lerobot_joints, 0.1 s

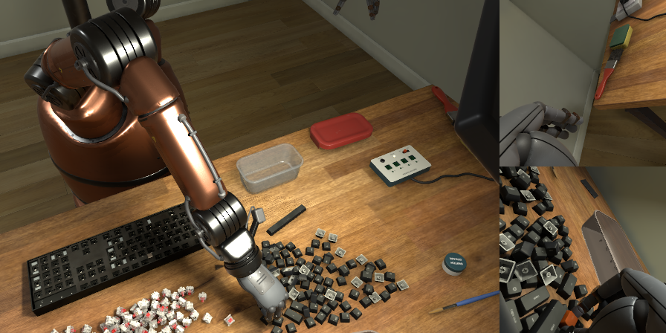R joints 14 42 -24 95 3 -2 -5, 531 -453 23, -1 1 -100, 87 -49 -1, 5, tips 13 26 105, 13 50 106, 5 36 63, -9 34 56. L joints 4 29 -16 84 3 27 -23, 594 337 203, 0 0 -100, -100 0 0, 81, tips 13 10 103, 18 -89 104, 3 -89 105, -11 -90 102. Torso joints 19. Camera 580 -796 770, -16 66 -73, 97 24 0
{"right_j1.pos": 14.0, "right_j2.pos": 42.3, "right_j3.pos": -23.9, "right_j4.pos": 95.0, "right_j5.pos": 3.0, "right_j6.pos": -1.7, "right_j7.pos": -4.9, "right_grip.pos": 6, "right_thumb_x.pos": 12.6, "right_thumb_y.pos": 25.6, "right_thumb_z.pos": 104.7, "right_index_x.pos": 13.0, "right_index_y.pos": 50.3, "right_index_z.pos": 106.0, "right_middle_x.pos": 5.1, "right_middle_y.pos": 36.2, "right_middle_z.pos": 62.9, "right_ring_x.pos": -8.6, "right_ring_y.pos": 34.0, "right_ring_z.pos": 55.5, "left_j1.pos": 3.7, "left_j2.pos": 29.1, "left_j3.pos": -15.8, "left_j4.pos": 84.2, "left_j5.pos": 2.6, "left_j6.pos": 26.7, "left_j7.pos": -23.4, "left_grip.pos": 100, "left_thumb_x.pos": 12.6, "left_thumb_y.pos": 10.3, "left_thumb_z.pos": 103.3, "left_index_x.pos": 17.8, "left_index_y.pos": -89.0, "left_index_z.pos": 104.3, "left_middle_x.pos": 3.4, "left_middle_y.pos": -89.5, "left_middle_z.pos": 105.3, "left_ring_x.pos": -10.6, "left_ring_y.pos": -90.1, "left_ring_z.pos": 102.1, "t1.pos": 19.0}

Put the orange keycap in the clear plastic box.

{"right_j1.pos": 14.0, "right_j2.pos": 42.2, "right_j3.pos": -24.0, "right_j4.pos": 95.0, "right_j5.pos": 3.1, "right_j6.pos": -1.7, "right_j7.pos": -4.9, "right_grip.pos": 0, "right_thumb_x.pos": 13.6, "right_thumb_y.pos": 37.2, "right_thumb_z.pos": 101.2, "right_index_x.pos": 15.0, "right_index_y.pos": 39.7, "right_index_z.pos": 102.0, "right_middle_x.pos": 5.1, "right_middle_y.pos": 36.2, "right_middle_z.pos": 60.3, "right_ring_x.pos": -8.6, "right_ring_y.pos": 34.0, "right_ring_z.pos": 52.5, "left_j1.pos": 3.7, "left_j2.pos": 29.1, "left_j3.pos": -15.8, "left_j4.pos": 84.2, "left_j5.pos": 2.6, "left_j6.pos": 26.7, "left_j7.pos": -23.4, "left_grip.pos": 100, "left_thumb_x.pos": 12.6, "left_thumb_y.pos": 10.3, "left_thumb_z.pos": 103.3, "left_index_x.pos": 17.8, "left_index_y.pos": -89.0, "left_index_z.pos": 104.3, "left_middle_x.pos": 3.4, "left_middle_y.pos": -89.5, "left_middle_z.pos": 105.3, "left_ring_x.pos": -10.6, "left_ring_y.pos": -90.1, "left_ring_z.pos": 102.1, "t1.pos": 19.0}
